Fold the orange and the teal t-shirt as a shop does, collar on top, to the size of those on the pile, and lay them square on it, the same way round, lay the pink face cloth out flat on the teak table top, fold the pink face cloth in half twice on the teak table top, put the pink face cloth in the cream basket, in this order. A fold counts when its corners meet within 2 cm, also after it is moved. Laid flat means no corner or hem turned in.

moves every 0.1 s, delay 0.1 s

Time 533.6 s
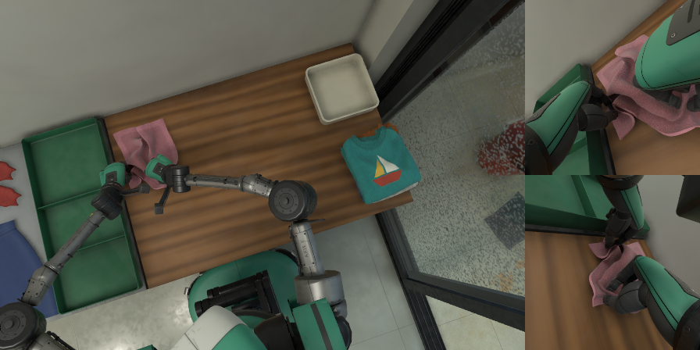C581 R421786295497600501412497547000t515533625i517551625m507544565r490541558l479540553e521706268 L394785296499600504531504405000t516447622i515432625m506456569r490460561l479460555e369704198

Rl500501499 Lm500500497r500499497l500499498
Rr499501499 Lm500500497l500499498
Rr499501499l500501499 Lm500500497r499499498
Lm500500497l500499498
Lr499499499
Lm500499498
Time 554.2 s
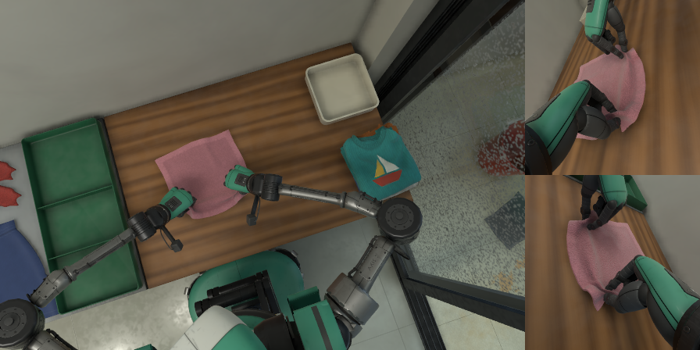C581 R483784286498600501407498537000t515536625i519553626m507545563r490543556l478542551e582705255 L444785271500600501435501424000t515462623i516444624m507455563r490458556l478458551e371700201

R502504498 L501505497500498500500
R501503498 L500503497500498500500
hold
R500501499
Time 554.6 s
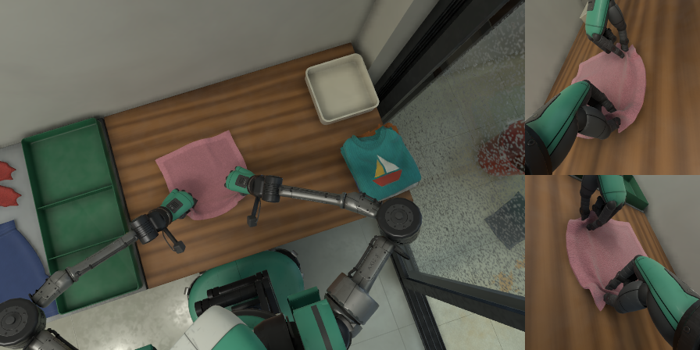C581 R483786285498600501407498537000t515536625i519553626m507545563r490543556l478542551e582706255 L444786270501600501437501422000t515462623i516444624m507455563r490458556l478458551e371702201

hold
L500501500
hold
R501500500t501512496i500485494l500499501 L499501499t501493497i501507497m500500501
R503500499t500498499i498502499m500499505r500500503l501498502 L498500498t500508501i499492501m500502503r500501502l501502502
R504500499t501482500i498523500m500498508r500496506l501499505 L498500497t500525502i499475502m500500506r500502507l500501504
R504500499t502477500i499527499m500500506r500497509l501499505 L497500497t500531502i499470501m500501506r500502506l500502505
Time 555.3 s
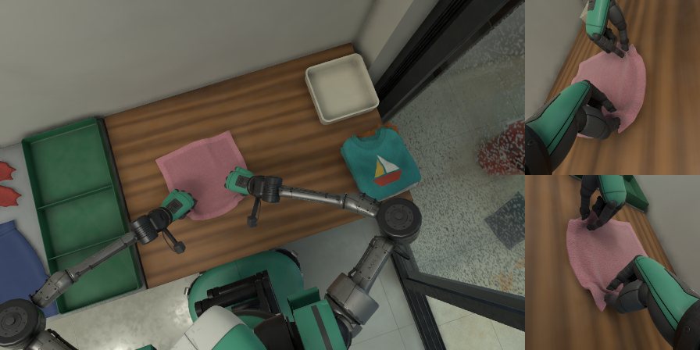C581 R483786285498600501407498537000t513535624i516554626m507544564r490543557l478541552e582706254 L444786270501600501437501422000t515463623i516442625m507456564r490458557l479459551e371702200

R503500498t501477499i499528498m500500503 L498500497t500529500i500473499m500500505
R503500498t500483499i499519497m500500504 L498501497t500521498i500481498m499500506r500500502l500500502
R503500499t500489499i500506500l500500502 L498501497t500514498i500489498r500500502l500500502
R503499499i500498501 L498500497t500508498r500500502
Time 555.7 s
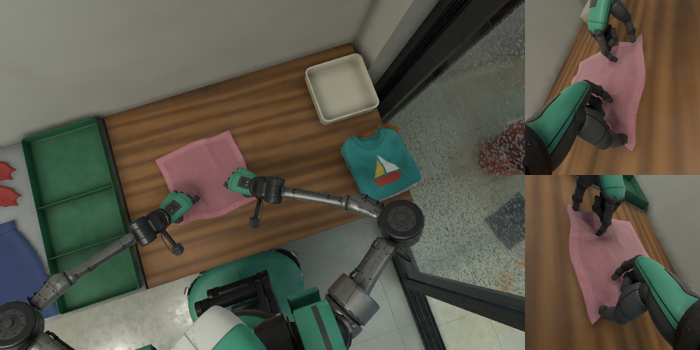C581 R485786284498600501407498537039t515510624i515584624m507543571r490540565l479540557e583706253 L443786269500600501438501422047t515496624i515410625m507457571r490460563l478461556e370702199

R503499499t500506500i500492501l500499502 L498500497t500495501i500506501r500500502l501501502
R503500499t500515500i501488500m500500498r500500498l501499500 L498500497t500485501i500514501m500500498r500500499l501500500
R503500499t500520499i501485499m500500497r500500497l501500498 L498500497t501479501i501520501m501500497r500500497l501499497
R503500498t501516499i501487499m500500497 L498500497t501483500l501500497
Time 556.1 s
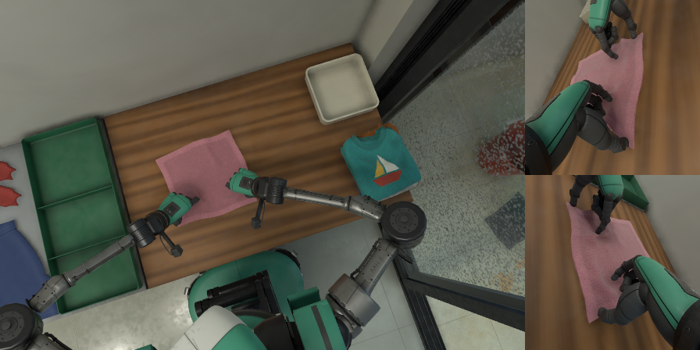C581 R486786284498600501407498537034t515512624i515579625m507543573r490540565l478539559e584706253 L442787268501600501437501422047t515496624i515412625m506456574r490460565l479461558e369702198

R504500498i500493499m500500497r500500497l501501497 L498500498t501487499i501511499m500500497r500500497l500500498
R504500499t500504500m500500497r500500497 L498500498t500492499i500507499m500500497r500500497l500500498
R503499499t500501501m500500497l500500498 L498500497m500500497l500500498
R503499499t499499501i499501501m500500497r500501497l500500498 L498500497m500500497r500499498l500499498
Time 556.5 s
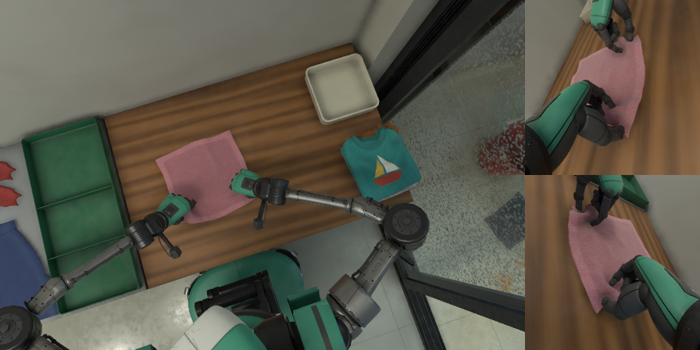C581 R487786283498600501407498537013t516527623i516567624m507543569r490540562l479540555e586706251 L441786267501600501438501422021t516478624i516428625m506456570r491460561l479460555e369702197

R503500498m500501499r500501499l500500499 L497500497
R503500498m500500501r500501500l500500501 L497500497t500501500r499499501l500499501
R503500499m500500502r500500502l500500502 L497500497t500501501m500500502l500500502
R503500499m500500503r500500502l500500502 L498500497i500500501m500500503r500500503l500501503
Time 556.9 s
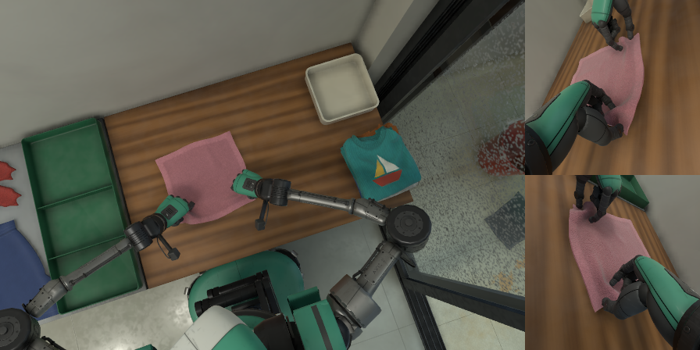C581 R489786283498600501407498537014t515527624i515568625m507544567r490541560l479540554e587706250 L440787266501600501437501422018t516476623i516430625m506456567r490459559l479459553e368702195

Rr500500502l501500502 L498500498t500501501m500500503
Rm500500503r500500502 L498500498m500500502r500500502l501501502
Rl501499502 L499500498t499500500i500502500m500500502r500500502
Rr500500501
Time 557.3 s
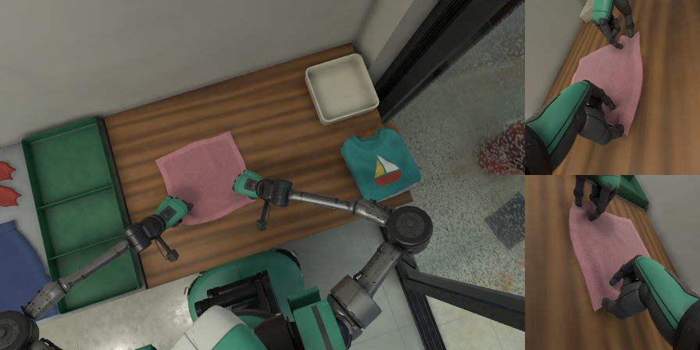C581 R489786282498600501407498537014t515527624i515569625m507544570r490541562l479540556e587706250 L439786265501600501437501422019t515476624i516429626m506456570r490459562l479461556e367702194

Rr500500501 Lm500500502l500500501
Rm499500501
Lr500500501
Rt500499500i500501500m500500501
Rt500495501i500503501m500500501r500500501l500500501 Lt500504500i499497500m500500501l500500501
Rt500489501i500509501m500500502r500500502 Lt500513500i499489500r500501501
Rt500486500i500512500l500500502 Lt500518500i499483500m500500502r500500502l500500502
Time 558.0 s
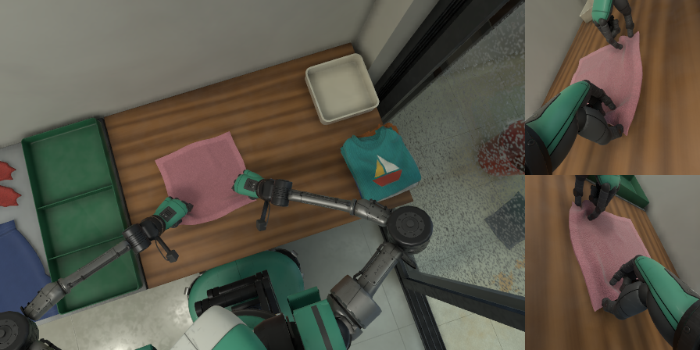C581 R489786282498600501407498537016t515526624i515570625m506543572r490541564l479539558e587706250 L439786265501600501437501422019t515476624i515429626m506456572r490459564l479461558e367702194

Rt500488500i500511500 Lt500516500i500484499r500500501
Rt500491500i500508499 Lt500512500i500489499
Rt500496500i500503500 Lt501508499i501493499
Rt500499500 Li500499500
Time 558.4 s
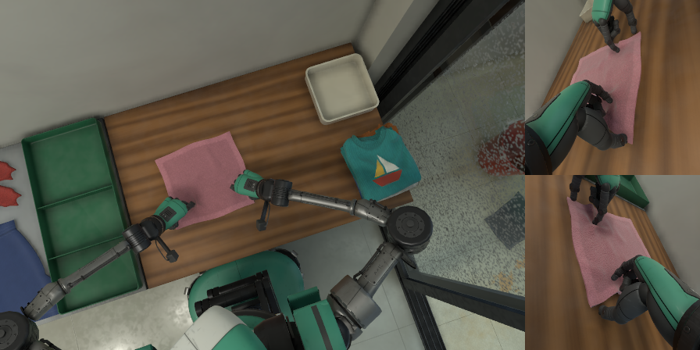C581 R489786282498600501407498537037t515511624i515582626m506543574r490541566l479539560e587706250 L439786265501600501437501422046t515494624i515411625m506456574r490459566l478461560e367702194

Rt500501500i500499500 Lt500503500i500502501
hold
Lt499499501i500503501
Lt500491501i501508500m500500499r500500499l501500499
